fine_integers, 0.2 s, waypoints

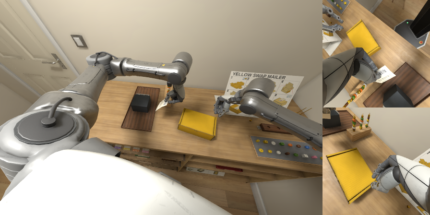R 582 -106 159, -26 -7 -96, 80 54 -26, 11, tips 16 37 134, 25 64 135, 6 64 136, -11 65 131. L 505 182 201, -7 63 -77, -10 77 63, 0, tips 17 -43 133, 18 -55 135, 7 -49 68, -11 -46 60. Base. Head 26 52. Camera 124 33 665, 55 27 -79, 44 -90 0
58182,-10619,15902,-13886,-25799,2744,1099,1629,3703,13445,2496,6410,13502,619,6432,13574,-1105,6458,13125,50479,18162,20121,1781,-29209,-10442,0,1744,-4350,13342,1809,-5510,13478,674,-4856,6792,-1115,-4629,6025,0,0,0,4568,9067

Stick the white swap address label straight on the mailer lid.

58170,-10567,15926,-14038,-25709,2755,1125,1570,3593,13440,2474,6420,13491,617,6434,13579,-1108,6451,13127,50448,13690,20121,-2667,-29969,-11240,94,1790,-5560,12922,1926,-4530,13051,669,-4822,6774,-1111,-4546,6096,38,-28,1,4566,9067
